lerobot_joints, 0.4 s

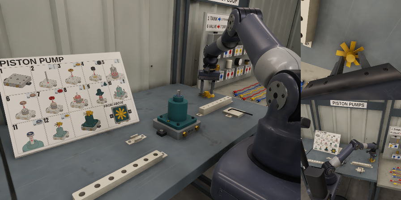R joints 40 69 39 0 72 10, 550 -412 25, 0 0 -100, 76 65 0, 44. Torso joints 524. Base. Camera -19 519 352, 70 -62 -34, -66 -75 1
{"j1.pos": 40.2, "j2.pos": 68.5, "j3.pos": 39.2, "j4.pos": 0.2, "j5.pos": 72.2, "j6.pos": 9.6, "grip.pos": 40, "t1.pos": 523.6, "forward.pos": 0.0, "left.pos": 0.0, "turn_left.pos": 0.0}

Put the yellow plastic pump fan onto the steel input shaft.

{"j1.pos": 40.2, "j2.pos": 68.5, "j3.pos": 39.1, "j4.pos": 0.2, "j5.pos": 72.2, "j6.pos": 9.6, "grip.pos": 17, "t1.pos": 523.6, "forward.pos": 0.0, "left.pos": 0.1, "turn_left.pos": 0.0}
